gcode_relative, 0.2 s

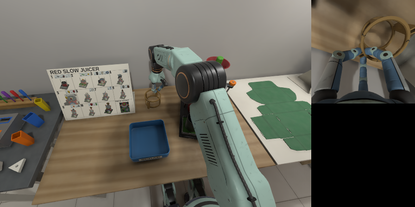R 619 115 85, 0 1 -100, 9 100 1, 9, tips 0 -13 146, 11 6 146, -11 7 146. Base. Head -8 51. Camera 57 200 644, 62 -9 -78, -14 -99 0

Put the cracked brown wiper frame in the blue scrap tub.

G91 G1 X-22.9 Y4.2 Z20.9 A0.0 B0.0 C0.0 S0.0
